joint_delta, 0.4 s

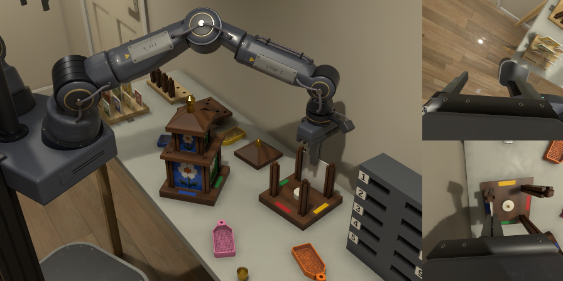R joints 38 59 -60 47 43 73 29, 361 -717 114, 0 0 -100, -97 26 0, 2. L joints 6 8 -10 93 -19 74 -12, 401 382 334, 0 0 -100, 0 -100 0, 110. Torso joints 580. Base. Camera -635 -1119 885, 67 49 -56, 57 -82 -4

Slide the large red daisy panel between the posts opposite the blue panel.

R497496498501498503501514 B500500500
